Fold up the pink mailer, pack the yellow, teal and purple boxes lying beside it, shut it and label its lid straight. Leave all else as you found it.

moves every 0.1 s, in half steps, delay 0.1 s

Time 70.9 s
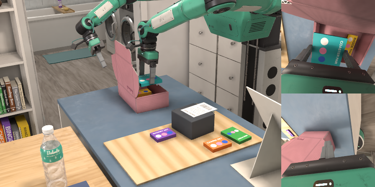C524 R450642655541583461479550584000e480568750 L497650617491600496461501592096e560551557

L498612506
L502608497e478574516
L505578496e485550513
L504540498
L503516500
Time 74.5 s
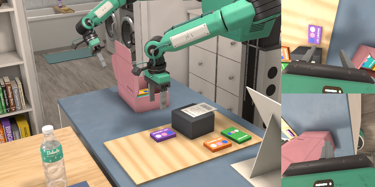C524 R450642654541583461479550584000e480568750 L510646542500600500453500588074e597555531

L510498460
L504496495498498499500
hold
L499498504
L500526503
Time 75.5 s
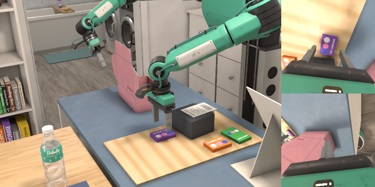C524 R450642654541583461479550584000e480568750 L511665537501600500452500588074e593565532

L503538502
hold
hold
hold
hold
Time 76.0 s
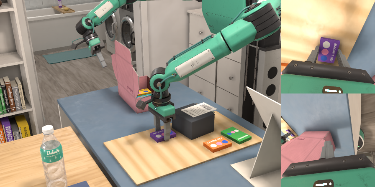C524 R450642654541583461479550584000e480568750 L511669537501600500452500588054e592567532

hold
L500466503
L500418503
L501380506e523448493
L506378512e524444495
L510400543501502498500e513454500
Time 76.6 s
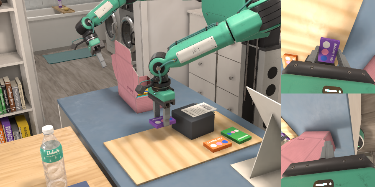C524 R450642654541583461479550584000e480568750 L511649538500600499453500588054e598557531

L515434582501504498500e505462504
L519464610500506500500e492472507
L522486625500506500500e484486508
L515496628e466488514
L504498629501504498500e449492521
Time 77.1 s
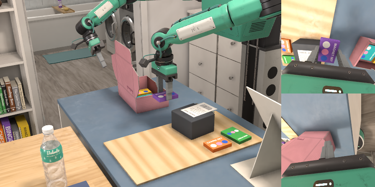C524 R450642654541583461479550584000e480568750 L516640566500600499456501590054e596550532

L484498626501506498500e427494532
L466500623e411498543
L451500619502502501500e403500554
L442498615502502501500e404504560
L439500612502504501500e402510568
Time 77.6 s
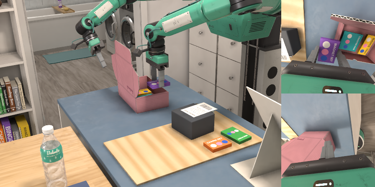C524 R450642654541583461479550584000e480568750 L507640598500600500459500591054e575549544

L440508610500504500500e405514574
L453536587e424530563
L469570557e443548547
L488598526e462564529
L499606504e477568517
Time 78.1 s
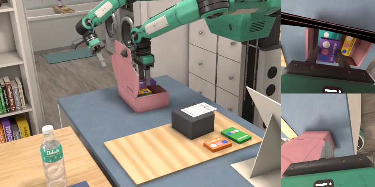C524 R450642655541583461479550584000e480568750 L496656618501600500461501592054e557557559

L504586498e487554510
L505550496
L501520498
L502510497
L504504498
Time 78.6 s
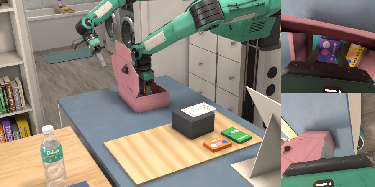C524 R450642655541583461479550584000e480568750 L496667618501600500461500592054e555565561

hold
hold
L503500500500500500513
hold
L503500500
hold
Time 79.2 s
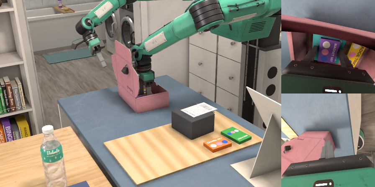C524 R450642655541583461479550584000e480568750 L496667617501600500461500592067e555566561

hold
hold
L503484500
L504444498
L507408490499500502493
L511398476e531440473
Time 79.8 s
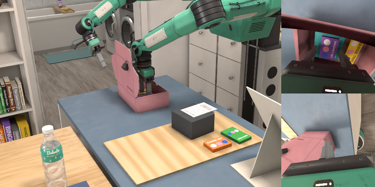C524 R450642655541583461479550584000e480568750 L497654616500600499461501592060e557560559

L518418453502502501479e538452466
L525456425e550476455
L526498414501500498497e551502453
L514536433500500500500e525528474
L500560460e499542494
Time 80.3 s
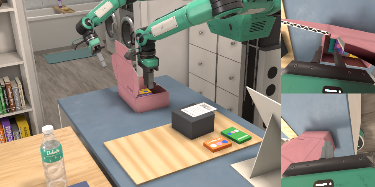C524 R450642654541583461479550584000e480568750 L501651599499600500462500592036e568555548

L492572481e484544508
L489566491500500500464
L494536498
L500510500
hold
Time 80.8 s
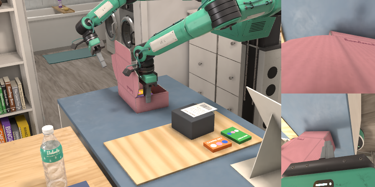C524 R450642655541583461479550584000e480568750 L499662597500600500461500592009e566562549

L502504501
L500510500
L500514500
L498514499
hold
hold
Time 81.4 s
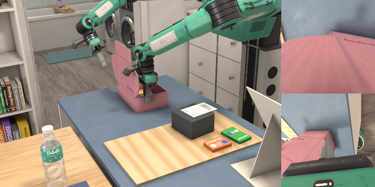C524 R450642655540583461479550584000e480568749 L499662597500600500461500592009e566562550

R522506484495498506500
R544512473489498514500
R549510482486498522500
R542502502484500528500
R532498507485502536500
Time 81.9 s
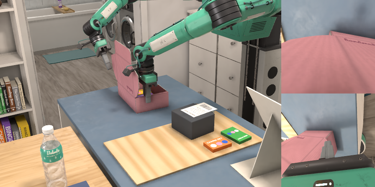C524 R458644651531584455472553580000e481567758 L499662597500600500462500592009e566562550

R528496504484500543500e510462543
R524494498487500546500e510452530
R525494497492502547500
R526496492499506544500
R526494492504508544500
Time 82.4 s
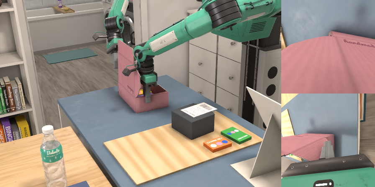C524 R465643652492584447452543576000e483554763 L498662597500600500462500593009e566563550

R526496490511510541500e494478462
R525496487517514541500
R525498484522520537500
R525498484527524534500
R528502474527522524500
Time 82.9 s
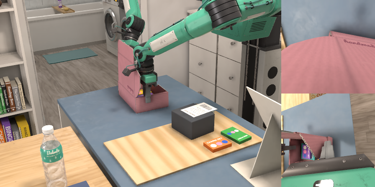C524 R472642649461584461451517586000e481551749 L498662597500600500462500593009e566562550

R533504457523518513500
R517504445516512505500
R493502437510504497500
R474500445509500489500
R467500457509500482500
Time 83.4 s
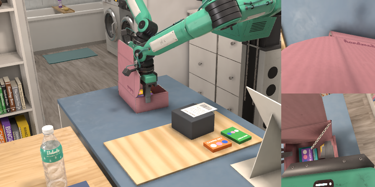C524 R475643637453586479460500592000e481551727 L498662597500600500462500592009e566562550

R471500472511500476500
R478500483513500470500
R485498493510500477500
hold
R525500514501500496500e500494503
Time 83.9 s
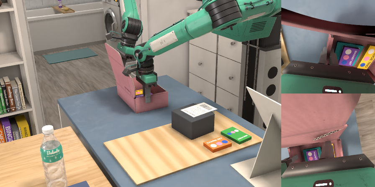C524 R469643631471595487460500592000e481552724 L498662597500600500461499592009e566562550

R562500530 L503514500500502500527
R585500543502500497500 L504510501
R588502550504500495525 L504496501
R576506561509500482500 L506484502
R559516578517500465526
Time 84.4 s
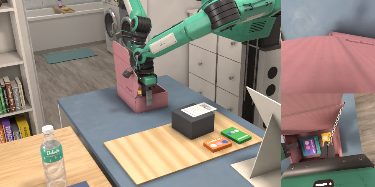C524 R486643640476596489459500591021e481549730 L498663597500600501462499592036e566562549

R534536571516500462500
R514558551513500470500 L500498500
R499574524509500482500e494550498 L509464502502500507500
R489582504505500494464e496548482 L523414500508500516486
R492560497e498536483 L532402474520500520500
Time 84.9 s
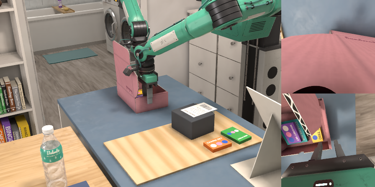C524 R491657653500600499460501591035e479559734 L500657597496600502462497592032e572557545

Re499520492 L535428441535500517485
R498508499 L529454416546500515500
R497512498 L521468407550502513495
R497514498 L486480416546502503500
L443490436540500488500e466544512
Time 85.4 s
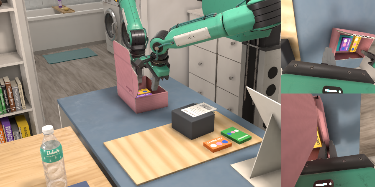C524 R491662653500600500460500591008e479562734 L506641579483592536465460585000e599564530

L408500465531498476500
R496516502 L393504486523498473500
L414504497516500479500
L458502503507500490500
hold
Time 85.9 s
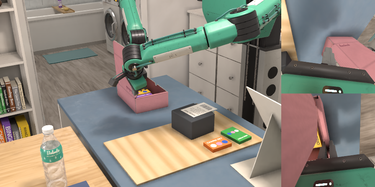C524 R491662652500600500460500591008e479561733 L485641572500582557456449574000e576573542

hold
hold
hold
hold
L498500499
hold
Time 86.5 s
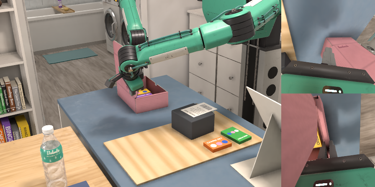C524 R490662652500600500460500591008e479562733 L485641572500583556455449574000e576573542

hold
hold
L508506526497498508500
L518510549494496518500e540490475
L529506545491496528500e561484464
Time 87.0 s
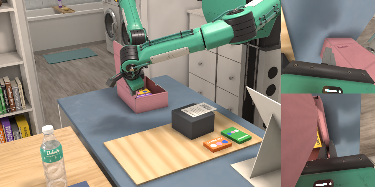C524 R490662652500600500460500591008e479561733 L486643577494584554458448574000e580572539

L531498529485498536500
L527498521478498541500
L519494522473500542500
L516494525467498540500
L512494527463494535500e516446495
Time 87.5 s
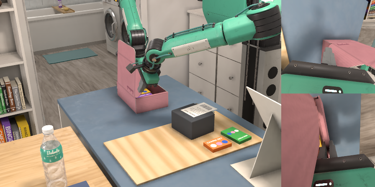C524 R490662652500600500459500591008e479562733 L493642583462585536475453585000e596565531

L511496529462492529500e488434509
L509496527462492524500
L507498530459488514500
L507500530456480504500
L502500540457476497500e414494543
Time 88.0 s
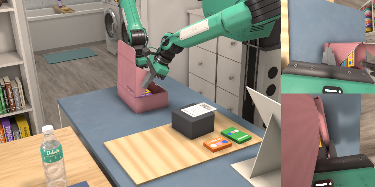C524 R490662652500600500459500591008e479562733 L496641591445583497470484594000e590556534

L498504549463476492500e396490559
L479506550476482489500e402492561
L456504544489490489500e419494556
L442502529500496487500
L439500511505500484500
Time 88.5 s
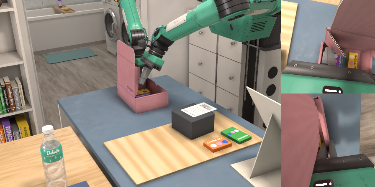C524 R490662652500600500459500591008e479562733 L489642601453586479460500592000e569554548

L448500498510500477500
L465500493514500468500
L479498494512500474500
L491498495507500488500
R499516502500500500500 L521498509502500501500e506492495
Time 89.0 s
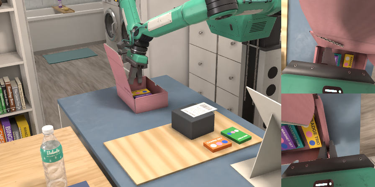C524 R490662652500600500460500592008e479562733 L481642601471595487460500592000e563555553

L556492525495500509500e517480488
L576482539494504511500e520476487
L575470543493508510510e521470489
L553446536490524500507
L525420530487546487500
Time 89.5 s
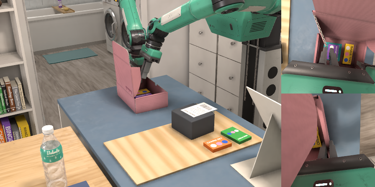C524 R490662652500600500460500592008e479562733 L498633610464592486473504596004e569547550

L503400522486560482500
L498394519486566479506e512434514
L494394518486566479500
L488398519484566478500
L472416516486566479500
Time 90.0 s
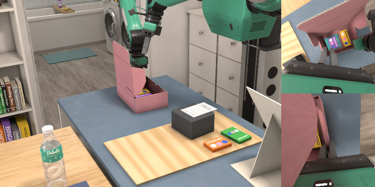C524 R490662652500600500460500592008e479562733 L497606615475596490533518593010e571531553

L450436512489566481500
L428458508491566483500e455506539
L411476507491568485500e442516549
L400486506493568487500e435528556
L398490505493568487500e431536563
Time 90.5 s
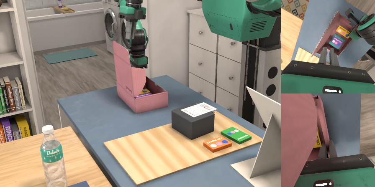C524 R490662652500600500460500592008e479562733 L478597618484599494578516560010e560533564

L425494503495552491500e447528553
L466498502497524498500
hold
L502500497499500502500
hold
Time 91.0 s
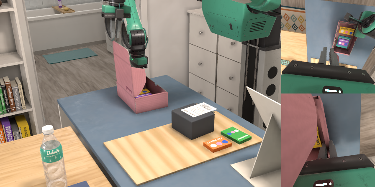C524 R490662652500600500460500592008e479562733 L468597618487599495591514540010e554536571

L498500499500500500503
L491512495501500496500
L479532489503500490508
L477546487507500485500
L486548492508500483532
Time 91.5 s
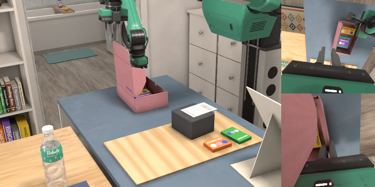C524 R490662652500600500460500592008e479562733 L464603616496600498592505540030e550541574

L509536502505500486500
L530522513502500494529
L538520516e511500483
L538532516500500500494e511504483
L535548514e507514485
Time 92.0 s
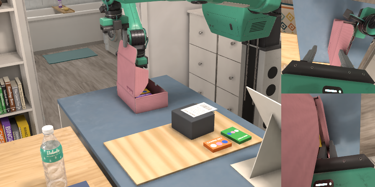C524 R490662652500600500460500592008e479562733 L470609619500600499592500540068e550544572

L530560513500502500474e503522487
L527560511
L524556508
L519544505
hold
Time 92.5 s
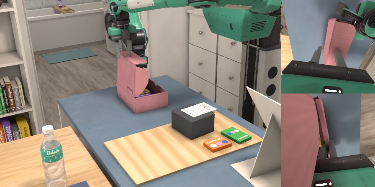C524 R490662652500600500460500592008e479562733 L476620622500600500592500539041e551548568

hold
hold
R499514502500500500527 L501508498
R500508500 L501508498
R501502498
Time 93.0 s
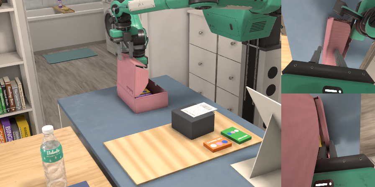C524 R490663652500600500460500592030e479562733 L477621622500600500592500539042e551549568

R502498501
hold
hold
R503490500497500500500
R506458505486502499500
